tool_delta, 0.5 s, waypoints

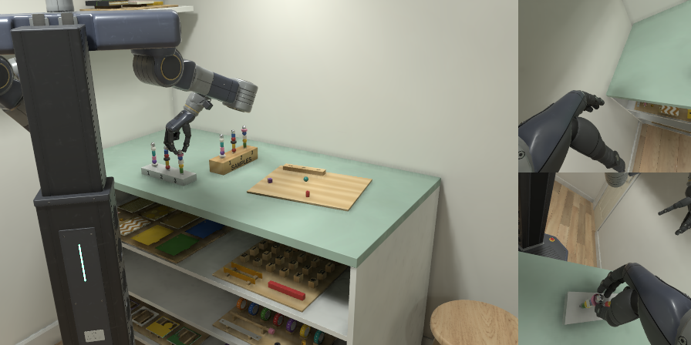R -296 561 1706, 0 100 0, -90 0 -43, 18, tips 15 31 124, 24 64 126, 6 63 125, -10 41 65, -22 39 59. L -722 437 1651, 0 100 0, 17 0 -99, 96, tips 15 12 123, 21 -106 124, 4 -106 125, -13 -107 122, -28 -104 102. Base. Camera 683, -1 36 93, 100 2 0

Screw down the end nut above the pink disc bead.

R501501501500500425495t501503500i500497499m500497500r500499500l500500501 L500500500500500500500 B500500500
